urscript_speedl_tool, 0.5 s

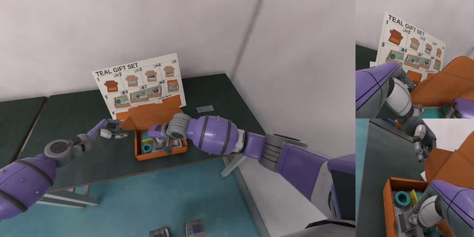R -90 576 288, 0 100 0, -88 0 48, 0, tips 14 41 124, 18 51 126, 6 45 63, -10 43 56. L -227 504 313, 84 50 19, 22 1 -98, 19, tips 15 -24 124, 14 -74 126, 6 -43 74, -10 -40 66. Base. Head -11 53. Camera 640, 0 80 60, 100 0 0

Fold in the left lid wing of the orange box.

speedl(in_tool([0.000, 0.000, 0.000, 0.00, 0.00, 0.00]), a=5) # right
rq_move(255) # right
set_thumb([0.000, 0.000, 0.000]) # right
set_index([0.000, 0.000, 0.000]) # right
set_middle([0.000, 0.000, 0.000]) # right
set_ring([0.000, 0.000, 0.000]) # right
speedl(in_tool([0.032, 0.018, 0.054, 0.49, 0.01, -0.27]), a=5) # left
rq_move(214) # left
set_thumb([0.000, 0.000, 0.000]) # left
set_index([0.001, 0.008, -0.001]) # left
set_middle([0.000, 0.000, 0.000]) # left
set_ring([0.000, 0.000, 0.000]) # left
set_base([0.000, 0.000, 0.000])
set_head([0.00, 0.00])
